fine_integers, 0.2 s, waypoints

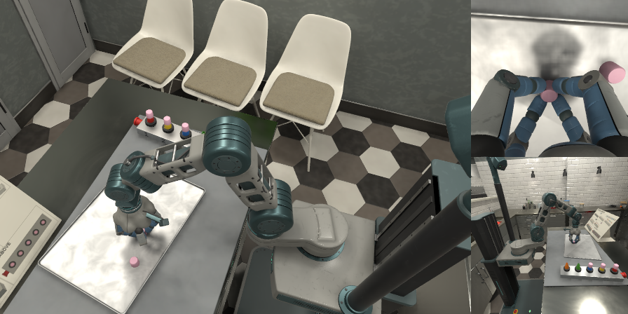R 570 136 38, 0 0 -100, 79 61 0, 18, tips 0 -19 156, 19 0 156, 0 18 157, -19 0 156. Base. Camera 228 496 993, 13 -59 -79, -96 -28 5
56992,13624,3833,-13827,-28190,-7,1812,0,-1945,15591,1861,0,15610,0,1767,15684,-1866,0,15647,0,0,0

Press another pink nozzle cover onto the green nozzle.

56994,13622,3835,-13860,-28209,-15,2219,0,-2245,15591,2161,0,15610,0,2067,15684,-2166,0,15647,12,0,-4
